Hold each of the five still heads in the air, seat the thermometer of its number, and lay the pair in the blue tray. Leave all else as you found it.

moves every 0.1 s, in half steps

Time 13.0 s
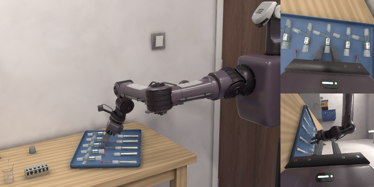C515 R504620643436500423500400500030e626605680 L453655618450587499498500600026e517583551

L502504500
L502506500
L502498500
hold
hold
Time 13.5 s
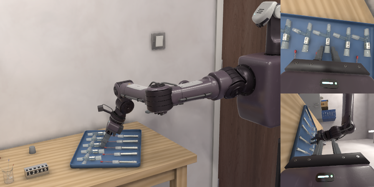C515 R504620643436500423500400500030e626605680 L453656618450587499498500600026e517583551

hold
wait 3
L500500498
L500500498500502500474
L500500498
hold
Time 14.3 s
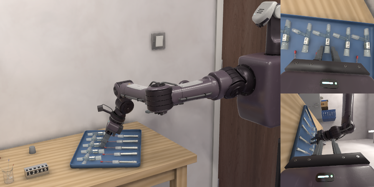C515 R504620643436500423500400500030e626605680 L453656618450587500499500600026e517583551

hold
hold
hold
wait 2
R502498500 L504480498
R500500500 L506458498
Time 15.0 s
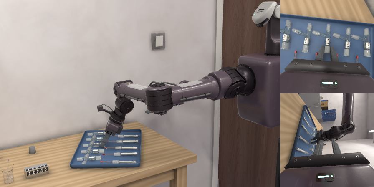C515 R504620643436500423500400500030e626605680 L453654618450587499499500600018e517582551

L512446499500502500500
L522450499500508500500
L520462501502522500500
L518478503502536500500
L520482503500548500500
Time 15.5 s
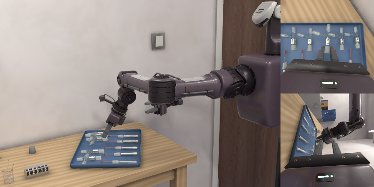C515 R504620643436500423500400500030e625605680 L456644619450587508515500599018e520573546

L526480504500556500500
L532476504502558500500
L536474504504558500500
L538472504502558500500
L538474504502558502500
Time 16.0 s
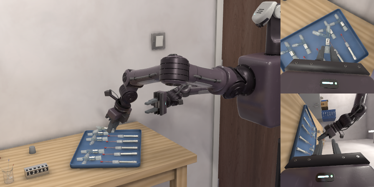C515 R504620643436500423500400500030e625605680 L464638620461586532564499577018e530555537

L538474502502558500500
L540476502502558500500
L540474502502556500500
L540474500502556500500e510492495
L540474498500558500500
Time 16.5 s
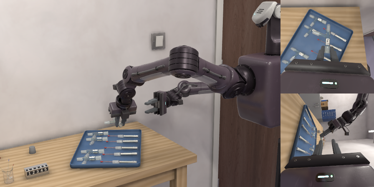C515 R504621643436500423500400500030e625605680 L475632620484586549594499533018e537548533

L540476498500558500500
L540476498502556500500
L540474498502556500500
L540476498500558500500
L536480500500556500500
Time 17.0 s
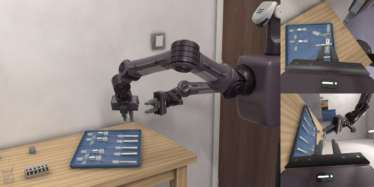C515 R504620643436500423500400500030e625605680 L485625620512585551598500478018e537543536

L532484502502550500500
L528486506502540500500
L535486522500524502500
L544488541
L549492559500502500500
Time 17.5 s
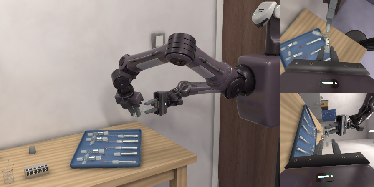C515 R504621643436500423500400500030e625605680 L494622625526585545587500450018e535539542

L546494569
L536498560
L525498544
L515498521
hold
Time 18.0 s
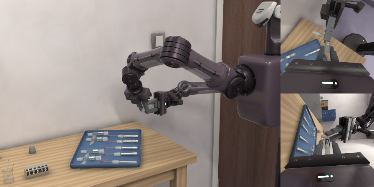C515 R504621643436500423500400500030e625605680 L502622638526585545587500450018e531541545

hold
hold
R504498500500500500470
hold
hold
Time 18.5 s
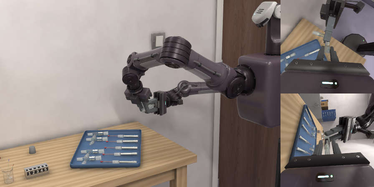C515 R504621643436500423500400500030e625605680 L502622638526585546587500450018e531542545

hold
hold
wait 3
L504498500500500500516
hold
hold
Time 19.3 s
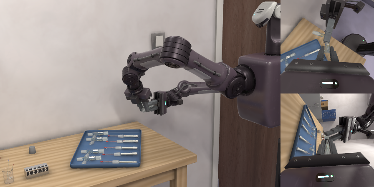C515 R504621643436500423500400500015e625605680 L502622638526585545587500450020e531542545

hold
L502498498
hold
hold
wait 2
Le503482512
